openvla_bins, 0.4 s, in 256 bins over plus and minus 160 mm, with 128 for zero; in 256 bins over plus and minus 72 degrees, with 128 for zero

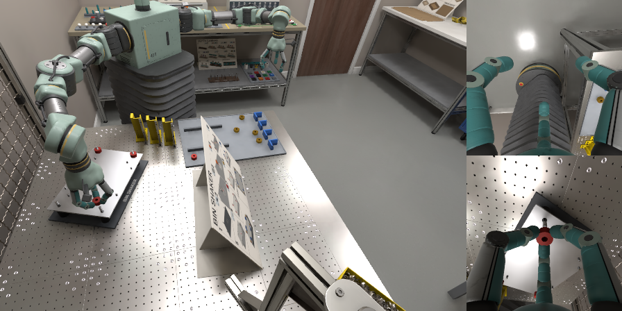R -407 132 770, -6 73 69, -100 -7 -1, 18, tips 0 -16 146, 14 9 146, -15 9 146. L 213 -478 1375, -5 72 69, 64 56 -53, 94, tips 0 55 146, 47 -27 147, -47 -27 147. Base. Camera 767, 6 -72 -69

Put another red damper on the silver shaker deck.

127 135 133 128 128 128 5 128 128 128 128 128 128 128 128 128 128 128 128 128 128 128 167 128 128 128 128 128 128 128 128 128 128 128 128
